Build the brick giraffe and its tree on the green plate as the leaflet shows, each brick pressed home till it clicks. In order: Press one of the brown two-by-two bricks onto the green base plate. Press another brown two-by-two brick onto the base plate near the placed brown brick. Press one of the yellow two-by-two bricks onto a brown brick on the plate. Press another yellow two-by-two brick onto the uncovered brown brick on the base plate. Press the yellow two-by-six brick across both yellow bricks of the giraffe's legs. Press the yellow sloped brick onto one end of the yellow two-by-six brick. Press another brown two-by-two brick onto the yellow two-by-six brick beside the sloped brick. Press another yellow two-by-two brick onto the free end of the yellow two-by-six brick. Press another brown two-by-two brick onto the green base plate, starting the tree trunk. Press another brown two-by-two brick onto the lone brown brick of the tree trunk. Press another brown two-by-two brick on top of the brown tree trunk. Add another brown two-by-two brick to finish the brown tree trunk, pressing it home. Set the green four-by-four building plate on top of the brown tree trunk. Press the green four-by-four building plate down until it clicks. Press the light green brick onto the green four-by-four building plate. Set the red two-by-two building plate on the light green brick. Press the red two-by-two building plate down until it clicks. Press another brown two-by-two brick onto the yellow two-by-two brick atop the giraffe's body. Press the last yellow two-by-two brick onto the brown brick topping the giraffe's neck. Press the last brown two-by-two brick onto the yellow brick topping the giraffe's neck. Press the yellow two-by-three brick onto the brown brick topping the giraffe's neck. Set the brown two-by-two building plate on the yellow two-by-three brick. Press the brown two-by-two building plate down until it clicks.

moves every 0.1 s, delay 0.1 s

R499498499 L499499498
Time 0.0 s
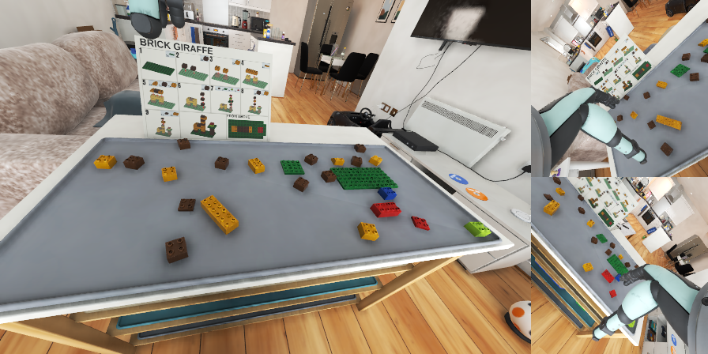C540 R602526270500600500474500597080t513490603i518589604m503590605e635525195 L483499290500600500526500403081t513510603i518411604m503410605e427487242 E483514

E509510
L499498499 E531533
E554558
E564568
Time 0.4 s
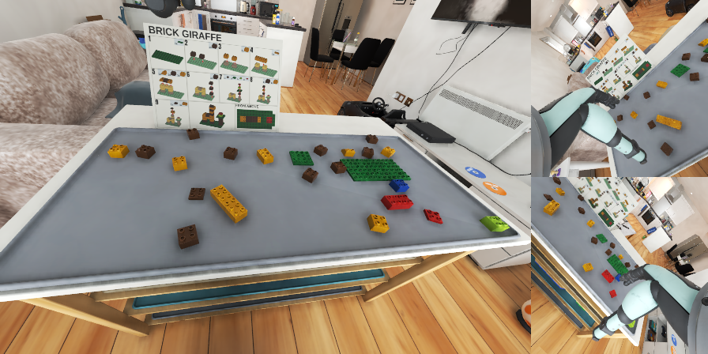C545 R604524265500600500480501598080t513490603i518589604m503590605e633523188 L487497292500600500520500402081t513510603i518411604m503410605e428486248 E488518

E552555
hold
hold
hold
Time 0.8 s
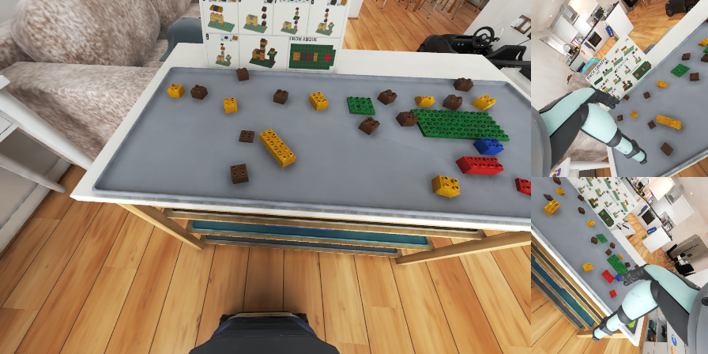C558 R611520249500600499498501600080t513490603i518589604m503590605e625519168 L501492297500600500502500400081t513510603i518411604m503410605e434481265 E499531

hold
hold
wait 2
R499496498e499495498 L499496497e500496497
R499490497501500500500e495483491 L499489496501500500500e498484488
